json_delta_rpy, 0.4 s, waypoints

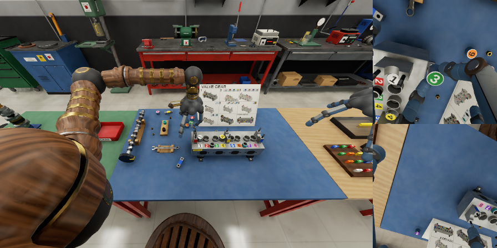R 652 -455 302, 0 0 -100, 0 100 0, 195, tips 0 -110 179, 146 0 157, 0 109 179, -146 0 157. L 612 183 163, 0 1 -100, 17 99 1, 25, tips 0 22 179, 116 0 177, 0 -22 179, -116 0 177. Base. Head 20 46. Camera 112 27 689, 65 24 -72, 35 -94 0

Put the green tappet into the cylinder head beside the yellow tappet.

{"right": {"position": {"x": 0.0, "y": -0.6, "z": 0.5}, "rotation": {"roll": 0.0, "pitch": -0.1, "yaw": 0.0}, "thumb": {"thumb_x": 0.0, "thumb_y": 0.1, "thumb_z": 0.1}, "index": {"index_x": 0.2, "index_y": 0.0, "index_z": -0.2}, "ring": {"ring_x": -0.2, "ring_y": 0.0, "ring_z": -0.2}}, "left": {"position": {"x": -17.7, "y": -132.7, "z": 7.2}, "rotation": {"roll": -0.6, "pitch": 0.2, "yaw": -19.9}, "grip": 0.05, "thumb": {"thumb_x": 0.0, "thumb_y": -5.7, "thumb_z": -2.7}, "index": {"index_x": 0.2, "index_y": 0.0, "index_z": -0.1}, "middle": {"middle_x": 0.0, "middle_y": 8.2, "middle_z": -4.0}, "ring": {"ring_x": -0.1, "ring_y": 0.0, "ring_z": -0.1}}, "base": {"forward": -0.1, "left": -0.1, "turn_left": 0.0}}
